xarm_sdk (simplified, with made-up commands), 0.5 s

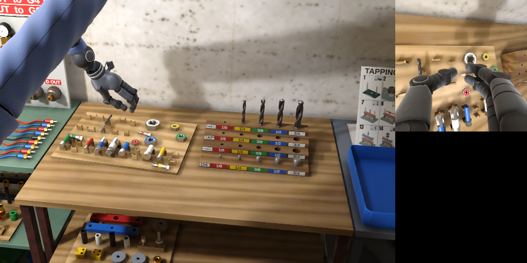R 500 -942 116, -10 -52 -85, -84 -41 35, 16, tips 0 -20 176, 15 18 178, -15 18 178. Base. Camera -827 -118 967, 64 -56 -53, -66 -76 1
arm.set_servo_cartesian([500.1, -941.8, 116.4, 157.5, -23.7, -54.9])
arm.set_gripper_position(88)
arm.move_thumb(0.0, -20.0, 176.2)
arm.move_index(15.2, 17.9, 177.8)
arm.move_middle(-15.2, 18.5, 177.7)
base.move(0.0, 0.0, 0.0)

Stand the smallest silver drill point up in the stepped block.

arm.set_servo_cartesian([550.7, -908.2, 103.7, 150.7, -11.2, -53.5])
arm.set_gripper_position(89)
arm.move_thumb(0.0, -20.3, 176.3)
arm.move_index(15.2, 18.9, 177.6)
arm.move_middle(-15.2, 18.3, 177.5)
base.move(0.0, -0.1, 0.0)
